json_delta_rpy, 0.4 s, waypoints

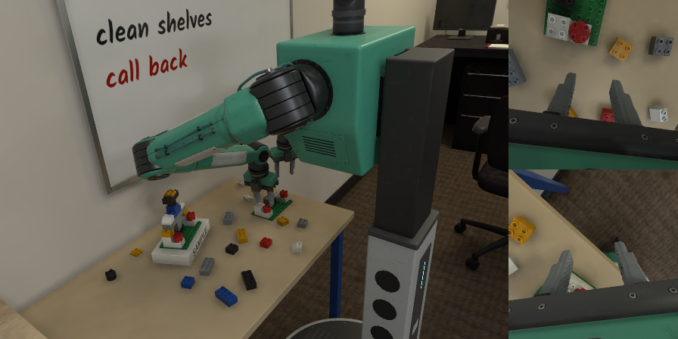R 483 -337 81, 10 -6 -99, -57 -82 0, 54. L 382 -64 111, 3 -19 -98, -99 -12 -1, 44. Base. Camera -375 888 817, 58 -69 -43, -79 -62 -6

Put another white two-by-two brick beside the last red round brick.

{"right": {"position": {"x": 130.9, "y": 46.2, "z": -17.8}, "rotation": {"roll": -3.0, "pitch": -4.6, "yaw": 12.1}}, "left": {"position": {"x": -40.3, "y": 151.5, "z": 15.6}, "rotation": {"roll": 7.2, "pitch": 0.9, "yaw": 14.2}}, "base": {"forward": -0.1, "left": 0.0, "turn_left": 0.0}}
